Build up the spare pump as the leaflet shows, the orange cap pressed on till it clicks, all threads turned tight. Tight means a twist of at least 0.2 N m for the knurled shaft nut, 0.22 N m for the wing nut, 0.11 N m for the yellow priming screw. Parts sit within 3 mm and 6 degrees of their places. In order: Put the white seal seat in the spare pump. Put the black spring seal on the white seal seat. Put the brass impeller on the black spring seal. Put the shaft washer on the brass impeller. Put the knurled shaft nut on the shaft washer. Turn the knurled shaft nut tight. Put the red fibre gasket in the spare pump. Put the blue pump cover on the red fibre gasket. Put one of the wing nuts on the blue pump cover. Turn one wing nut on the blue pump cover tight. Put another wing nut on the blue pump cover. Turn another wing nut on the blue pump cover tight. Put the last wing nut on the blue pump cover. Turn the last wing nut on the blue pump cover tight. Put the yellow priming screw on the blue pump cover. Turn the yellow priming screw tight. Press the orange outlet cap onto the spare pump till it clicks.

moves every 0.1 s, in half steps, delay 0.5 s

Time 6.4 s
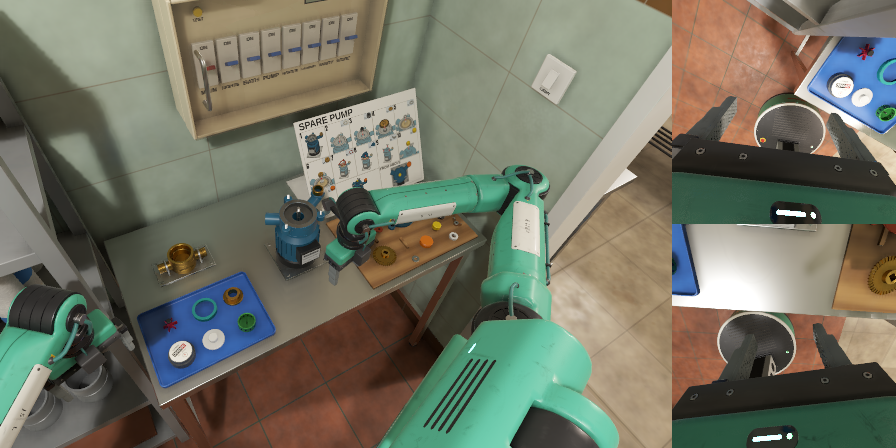C550 R530711388500600500571500570058e618659409 L414700322500600500562500578110e405654230

R591518559500512498500e557472452
R589518559502512500500e549476452
R591518559502512500500
R591518559502512500500
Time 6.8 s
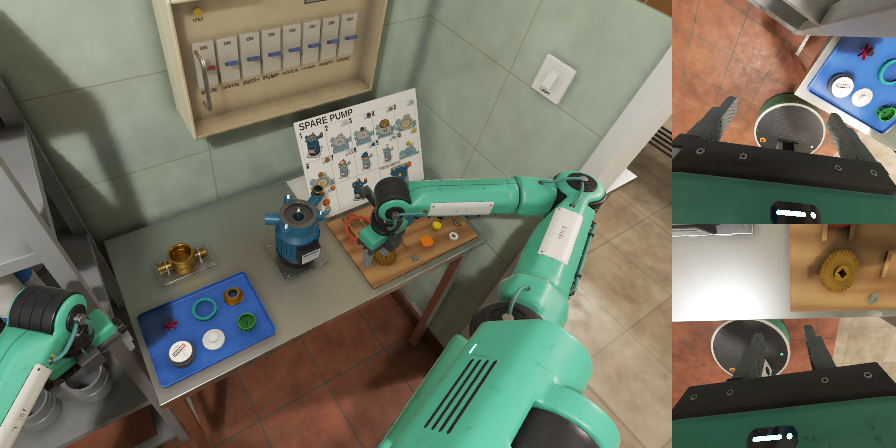C550 R549716401500600500577500563047e640651398 L414700322500600500562500578110e405654230

R589518559500512500500
R591518559500512500500
R591516559502512500500e518490476
R591516559502512500500e512496483
